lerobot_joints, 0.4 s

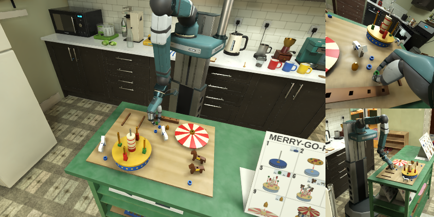R joints -10 70 125 -54 24, 454 99 925, 4 26 -97, 99 -16 0, 7, tips 15 31 124, 15 63 125, 7 43 74. Torso joints 913. Base. Camera 1016 508 1543, -67 -44 -60, -58 81 5
{"j1.pos": -10.2, "j2.pos": 70.5, "j3.pos": 124.6, "j4.pos": -54.4, "j5.pos": 24.3, "grip.pos": 7, "thumb_x.pos": 15.0, "thumb_y.pos": 31.5, "thumb_z.pos": 124.4, "index_x.pos": 15.2, "index_y.pos": 63.2, "index_z.pos": 125.2, "middle_x.pos": 6.6, "middle_y.pos": 43.3, "middle_z.pos": 74.2, "t1.pos": 912.7, "forward.pos": 0.0, "left.pos": 0.0, "turn_left.pos": 0.0}

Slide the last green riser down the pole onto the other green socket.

{"j1.pos": -10.2, "j2.pos": 70.5, "j3.pos": 124.5, "j4.pos": -54.4, "j5.pos": 24.3, "grip.pos": 0, "thumb_x.pos": 15.0, "thumb_y.pos": 35.3, "thumb_z.pos": 123.6, "index_x.pos": 15.4, "index_y.pos": 59.3, "index_z.pos": 124.4, "middle_x.pos": 6.5, "middle_y.pos": 43.4, "middle_z.pos": 73.6, "t1.pos": 912.7, "forward.pos": 0.0, "left.pos": 0.0, "turn_left.pos": 0.0}
